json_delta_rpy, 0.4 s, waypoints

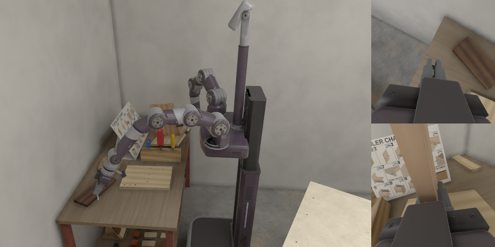R 401 -434 927, 95 -23 -19, -24 -97 0, 22. L 656 391 936, 48 16 -86, 30 -95 -1, 8. Base. Camera 109 1508 1908, 8 -89 -45, -100 -8 0

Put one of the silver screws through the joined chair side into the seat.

{"right": {"position": {"x": 2.9, "y": -4.3, "z": 23.6}, "rotation": {"roll": 2.9, "pitch": 11.5, "yaw": -7.5}, "grip": 0.00}, "left": {"position": {"x": -0.3, "y": 0.4, "z": -0.1}, "rotation": {"roll": -0.1, "pitch": -0.1, "yaw": 0.0}, "grip": 0.00}}
